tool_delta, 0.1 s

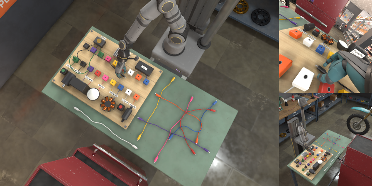R -103 1145 401, 16 98 -14, -66 0 -76, 16, tips 12 19 104, 13 60 105, 5 37 62. Base. Camera 1159, 0 97 24, 100 0 0

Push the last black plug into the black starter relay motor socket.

R500501502500500500501t500499500i500500500m499501499 B500500500
